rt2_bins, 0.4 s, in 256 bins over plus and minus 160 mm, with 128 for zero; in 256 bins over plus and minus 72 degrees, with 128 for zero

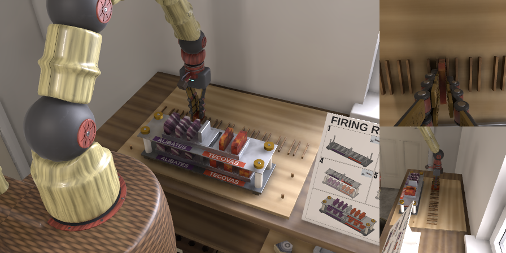R 646 33 59, 0 0 -100, -3 -100 0, 9. Base. Camera -388 -516 956, 67 38 -63, 44 -90 -8

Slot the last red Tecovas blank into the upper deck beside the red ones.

0 128 128 135 128 128 128 255 128 128 128
